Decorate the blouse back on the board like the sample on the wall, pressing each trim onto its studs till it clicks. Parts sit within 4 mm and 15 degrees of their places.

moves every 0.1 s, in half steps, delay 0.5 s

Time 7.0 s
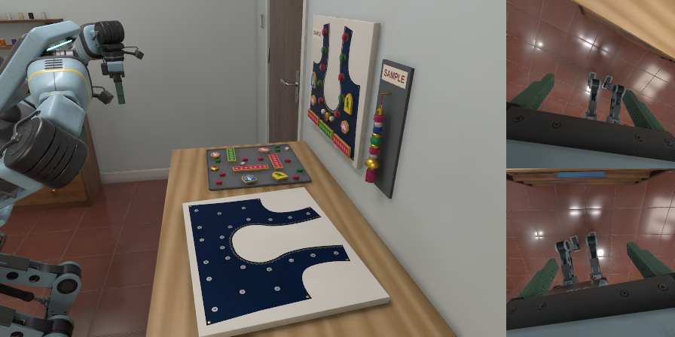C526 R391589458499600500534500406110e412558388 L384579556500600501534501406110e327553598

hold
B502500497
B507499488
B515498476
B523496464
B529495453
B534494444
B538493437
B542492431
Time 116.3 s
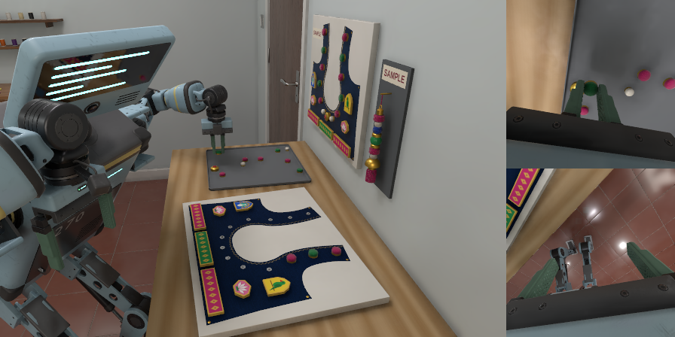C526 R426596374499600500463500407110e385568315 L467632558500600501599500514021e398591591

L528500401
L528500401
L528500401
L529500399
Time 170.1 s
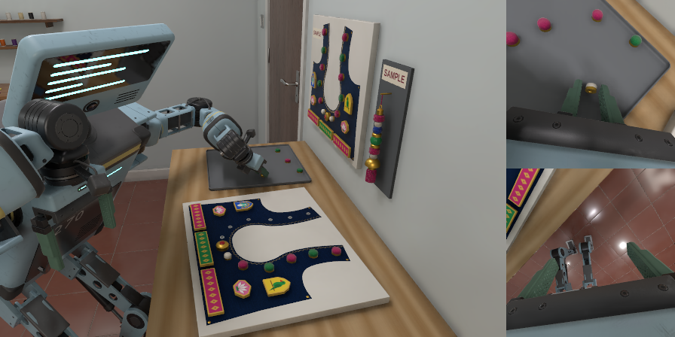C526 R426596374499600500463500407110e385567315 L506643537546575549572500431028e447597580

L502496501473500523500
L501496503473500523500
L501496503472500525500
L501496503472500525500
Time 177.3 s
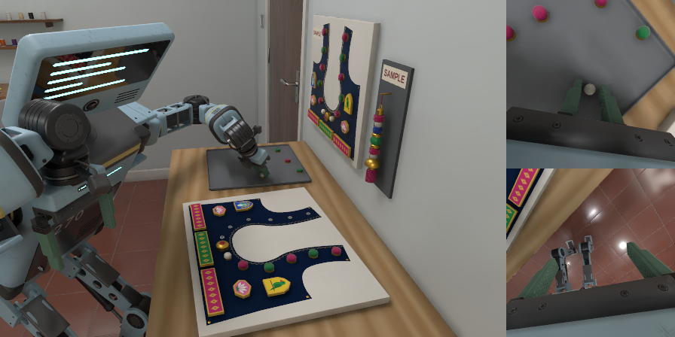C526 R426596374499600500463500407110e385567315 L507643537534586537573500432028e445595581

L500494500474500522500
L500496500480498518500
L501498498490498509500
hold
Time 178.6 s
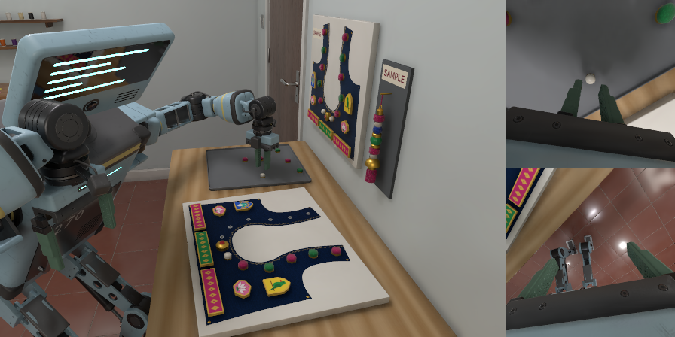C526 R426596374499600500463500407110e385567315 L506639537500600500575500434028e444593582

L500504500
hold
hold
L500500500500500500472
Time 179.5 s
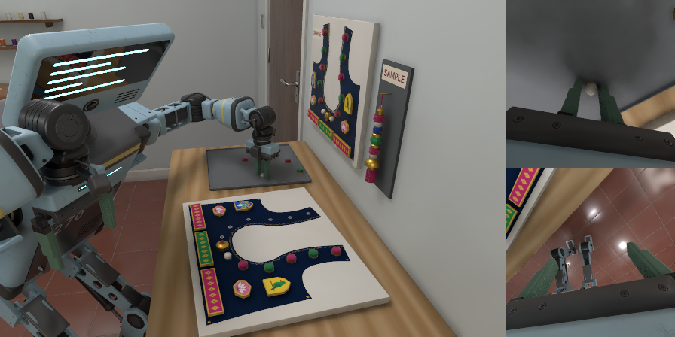C526 R426596374499600500463500407110e385567315 L506646537500600500575500434028e443594582

L499458493
L493440480
L486442455
L477458424
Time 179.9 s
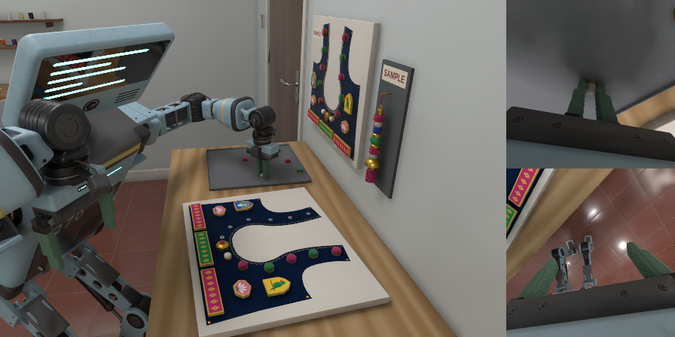C526 R426596374499600500463500407110e385567315 L506646537500600500575500434016e443594582

L474476407
L472490400
L469498396499500502500e556512458
L467500396
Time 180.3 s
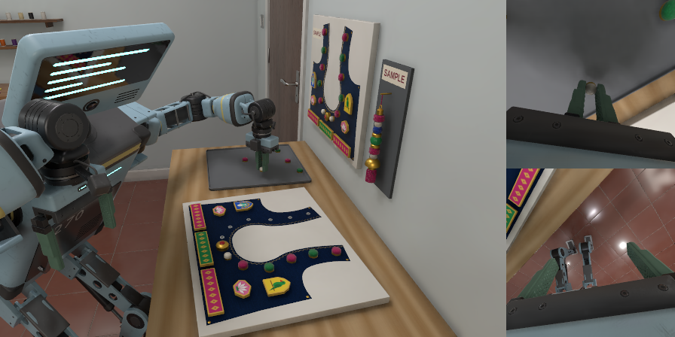C526 R426596374499600500463500407110e385567315 L505636534501600500575499434016e445594581

L469500396
L470502399
L469500398e559502431
L469500398e555486430
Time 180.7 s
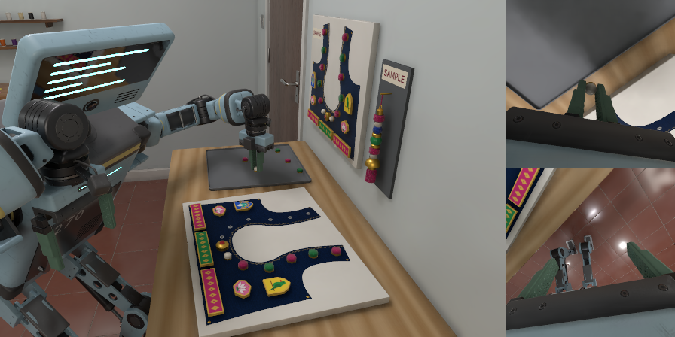C526 R426596374499600500463500407110e385567315 L500631516501600500575500434016e454596575

L469500396e552478426
L469500396e548472420
R500500500 L469500396e544468410
L470500399500500500500e538478408
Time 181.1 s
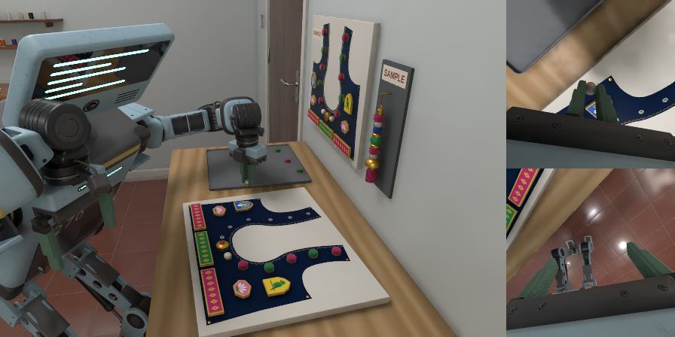C526 R426596374499600500463500407110e385567315 L492631493500600500575500434016e467599563

L473500404
L473500413
L478500428
L485500448
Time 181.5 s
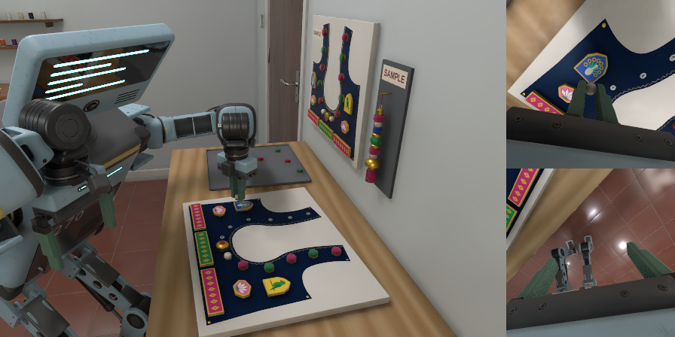C526 R426596374499600500463500407110e385567315 L484631468500600500575500434016e481593540

L489500469
L496500488
hold
hold
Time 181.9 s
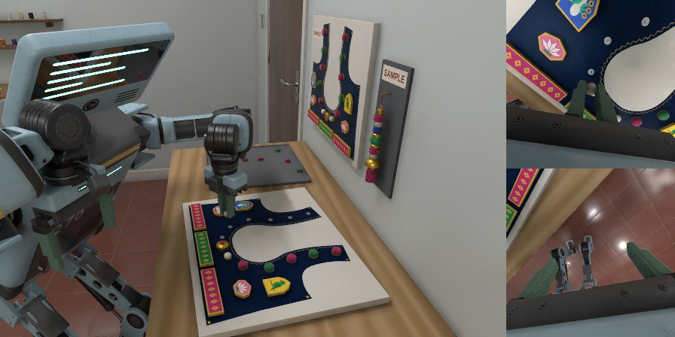C526 R426596374499600500463500407110e385567315 L479631450500600500575500434016e486592525

hold
L499526502
L498550504
L498548504
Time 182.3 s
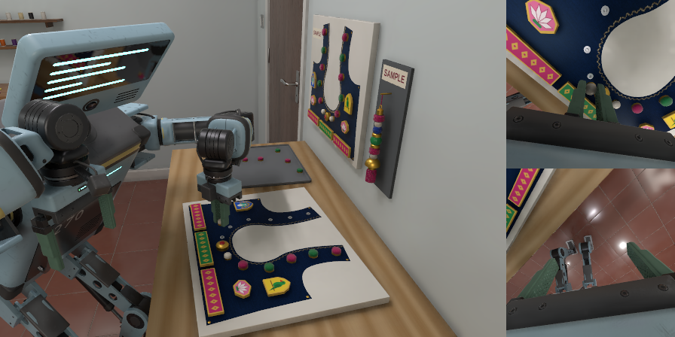C526 R426596374499600500463500407110e385567315 L476631442500600500575500434016e487592517

L501532503
L500522500
L500518500
L502520501
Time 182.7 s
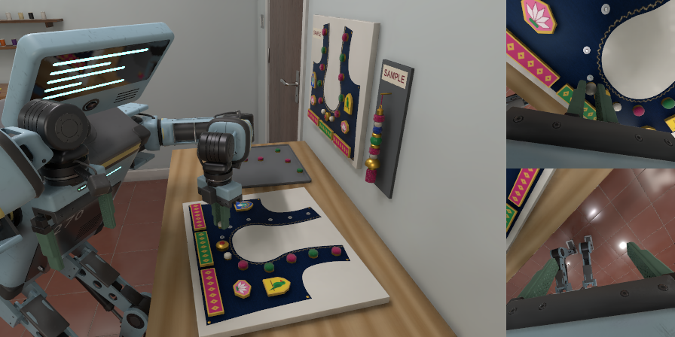C526 R426596374499600500463500407110e384567315 L476635442500600500575500434016e487593517

L502530501
L502534501
L501532503502500501500
L501514503
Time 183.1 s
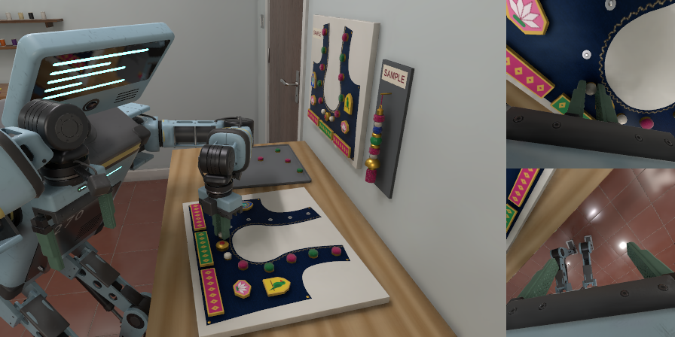C526 R426596374499600500463500407110e384567315 L476642442500600500575500434016e487598518

L501498503
L499496502
L499494502
hold
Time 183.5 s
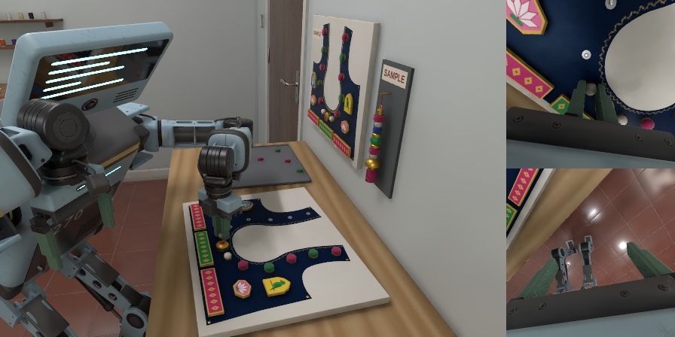C526 R425596375500600500463500407110e384567315 L476642442500600499575499434017e487598519

hold
L501494503502500501510
hold
hold
L500500500500500500500
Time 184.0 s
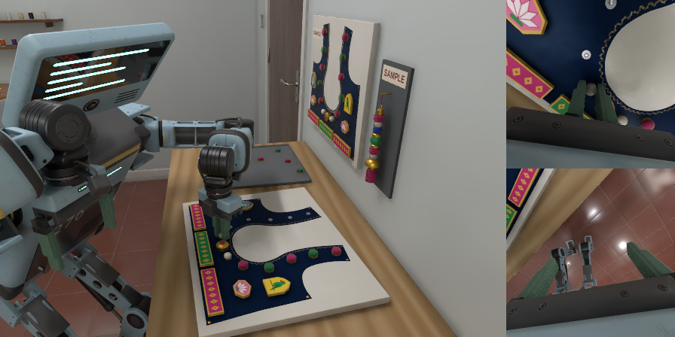C526 R426596374499600500463500407110e384567315 L476642442500600499575500434016e487598518

L501492498
L500476500
L499464513500500500506e500474511
L501458533
L506462559
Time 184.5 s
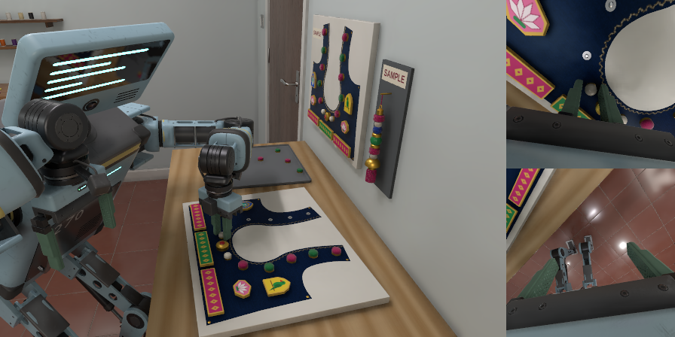C526 R426596374499600500463500407110e385567315 L476642443500600500575500434026e487598519

L509476584
L509490599
L510498602
L512500602
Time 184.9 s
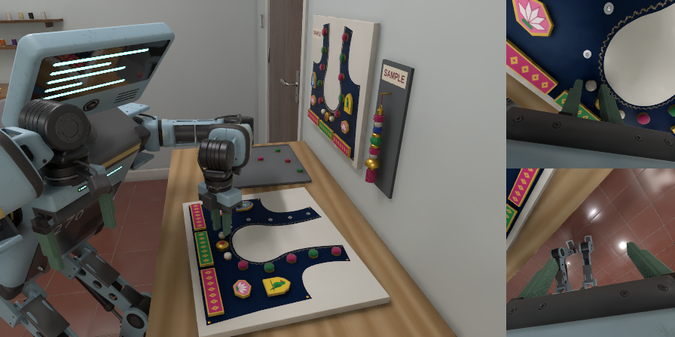C526 R426596374499600500463500407110e385567315 L476637444500600500575500434029e487595519

L510500602e445496601
L509500603
L510500602
L510500602
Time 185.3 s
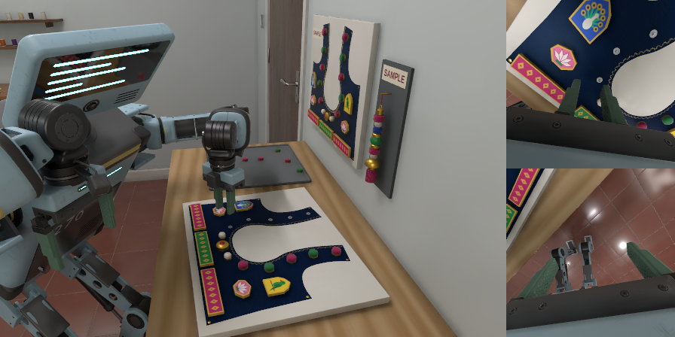C526 R426596374499600500463500407110e385567315 L478631460500600500575500434032e483593536

L509500599
L510500602
L510500602500500500500
L510500602
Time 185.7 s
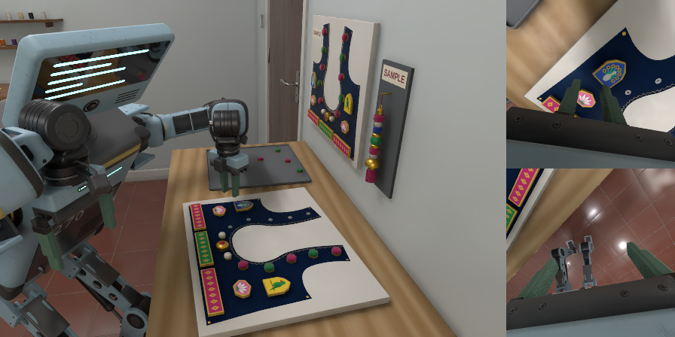C526 R426596374499600500463500407110e385567315 L481631486500600500575500434032e467593563

L509500599
L510500602
L510500602
L510504602e437496522
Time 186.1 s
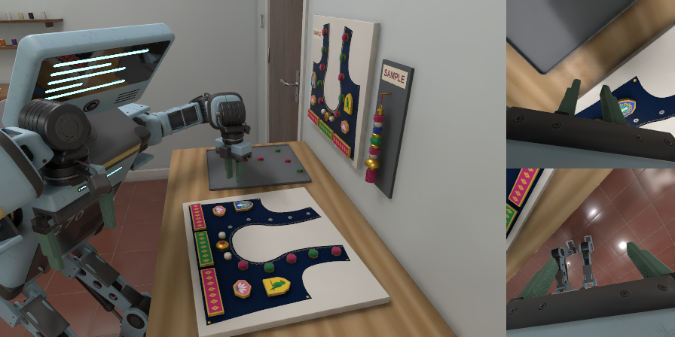C526 R426596374499600500463500407110e385567315 L483631508500600500575500434032e449593579

L511510600e440502519
L509514599
L508520601
L509522594
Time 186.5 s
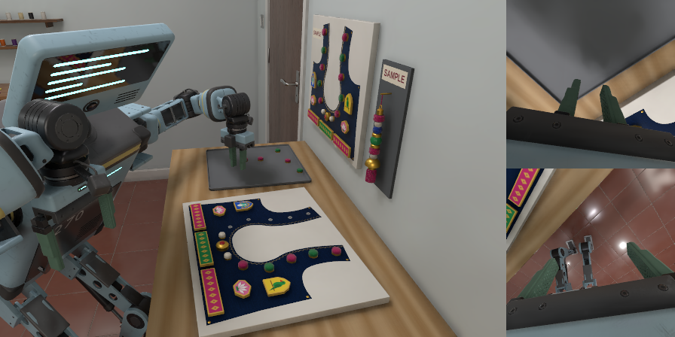C526 R426596374499600500463500407110e385567315 L485631531500600500575500434032e431590587

L508518586
L507512568
L505506550
L503502529
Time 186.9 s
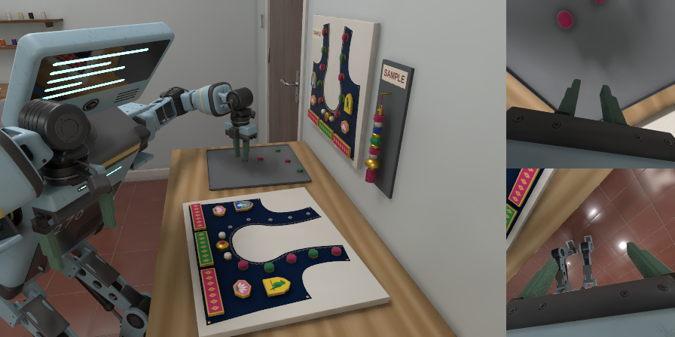C526 R426596374499600500463500407110e384567315 L488633550500600500575500434032e422590590

L501500513
hold
hold
hold
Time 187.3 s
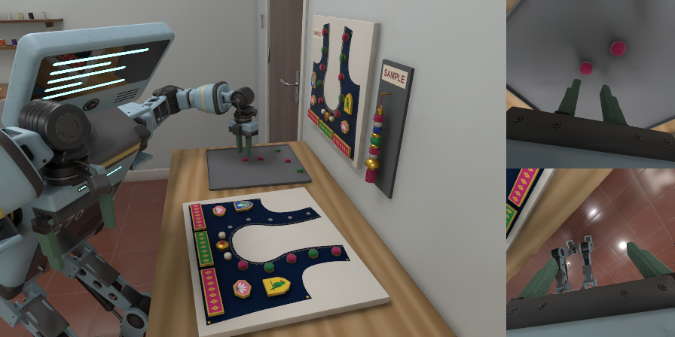C526 R426596374499600500463500407110e384567315 L490637569500600500575500434032e415589591

L501518498e497508501
L502534496
L501538498
L500532500
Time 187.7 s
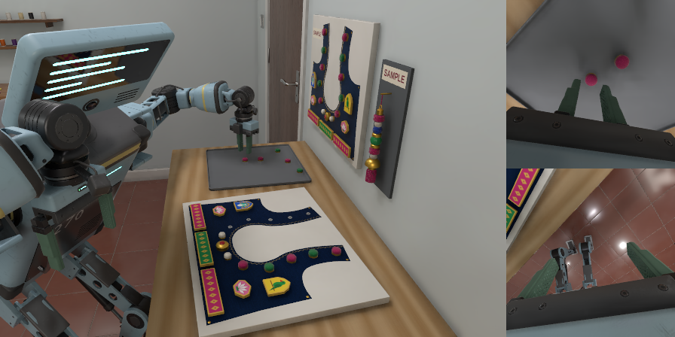C526 R426596374499600500463500407110e384567315 L490637573500600500575500434032e415589591

L500520500
L500510500
hold
L500502500
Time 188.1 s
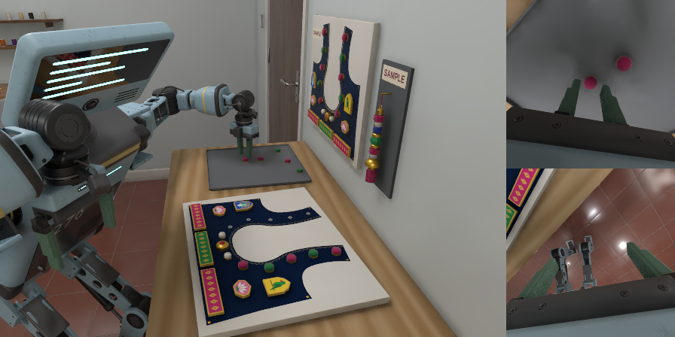C526 R426596374499600500463500407110e384567315 L490643573500600500575500434032e415590591

L500500500500500500467
hold
hold
hold
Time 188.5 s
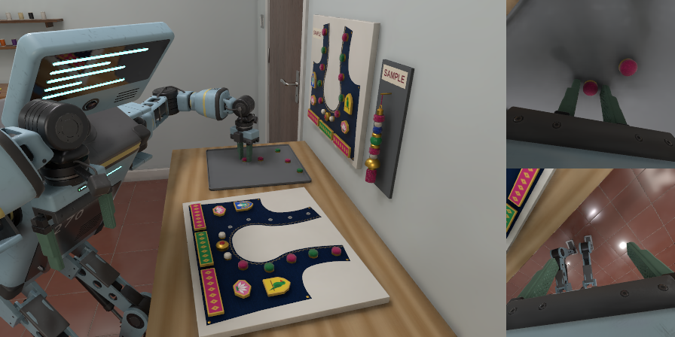C526 R426596374499600500463500407110e384567315 L490646573500600500575500434032e415589591

L500498500
L500484500
L499468497
L499452487
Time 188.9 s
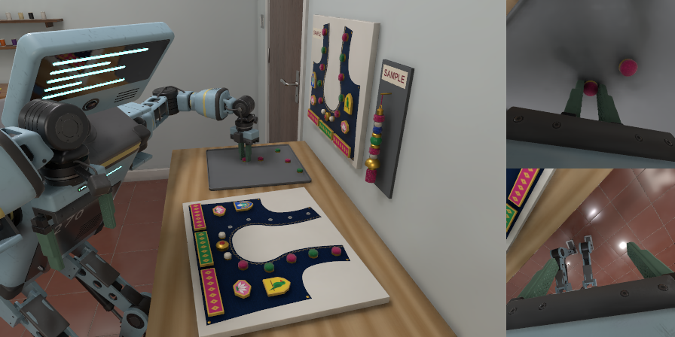C526 R426596374499600500463500407110e384567315 L490646573500600500575500434021e415589591

L498442469
L496450438e523508497
L495466413
L495482403
L495494398
